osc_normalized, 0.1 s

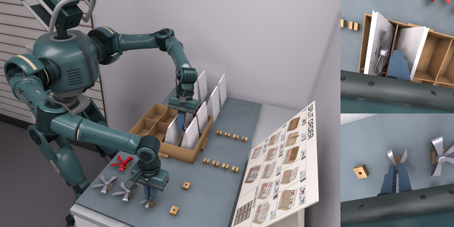R 621 -255 49, 0 0 -100, -99 -13 0, 7. L 569 42 128, 3 -26 -97, -99 -13 0, 0. Base. Camera 971 -744 778, -41 72 -55, 86 50 1

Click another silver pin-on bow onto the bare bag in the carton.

[-0.009, 0.018, 0.086, 0.001, -0.021, -0.004, 0.88, 0.000, 0.000, 0.000, 0.000, 0.000, 0.000, 1.00, 0.000, 0.000, 0.000]
